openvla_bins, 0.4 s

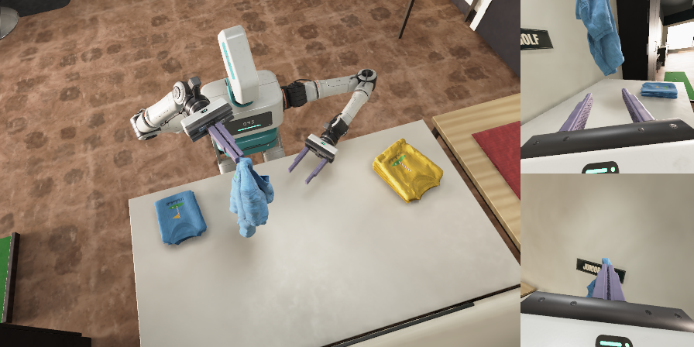R -55 -43 806, 57 69 -43, -82 53 -23, 3. L 149 5 1265, -64 73 -23, -75 -54 37, 70. Base. Camera 1344, -7 -49 -87

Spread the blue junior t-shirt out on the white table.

128 128 128 128 128 128 9 96 158 120 110 114 135 119 128 128 128
